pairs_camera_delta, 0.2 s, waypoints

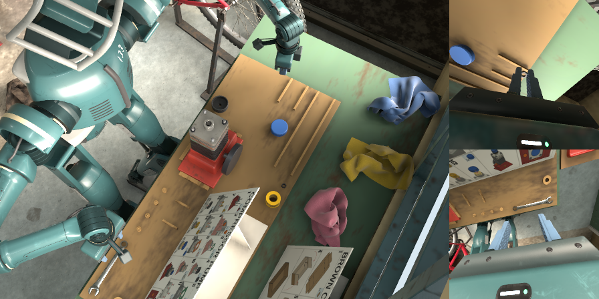R -284 241 1516, 0 39 92, -51 79 -34, 58. L 180 -247 1853, 2 41 91, 22 -89 40, 12. Base. Camera 1696, -1 -40 -91

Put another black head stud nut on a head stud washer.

R: position x=+0 y=-1 z=+0 | L: position x=-51 y=+4 z=-89 rotation rx=-0.6 ry=-17.0 rz=-37.0 grip=-12 | base forward=+0 left=+0 turn_left=+0.0
